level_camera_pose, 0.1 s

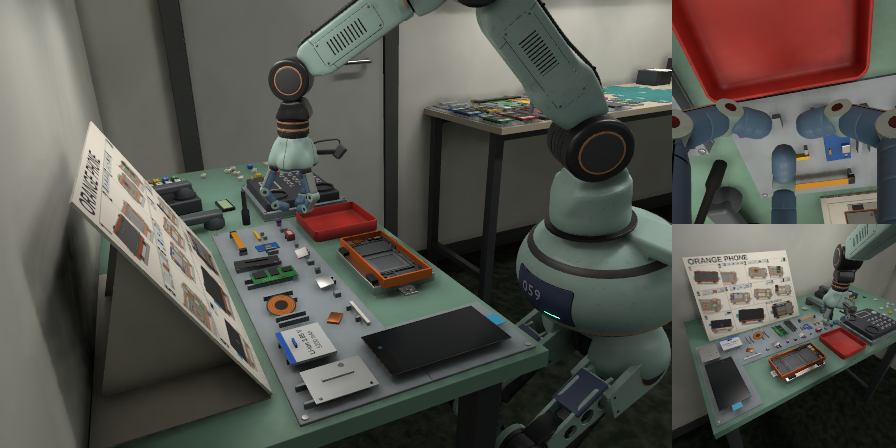R -95 348 921, -5 100 -1, -32 -2 -95, 21, tips 0 -18 132, 16 9 132, -16 9 132. Base. Camera 394, -2 38 92, 100 4 0
R476587480495600499468498405021t500500500i500500500m500500500 B500500500

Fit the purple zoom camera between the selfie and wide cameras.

R470588485497600500454499411021i500501500
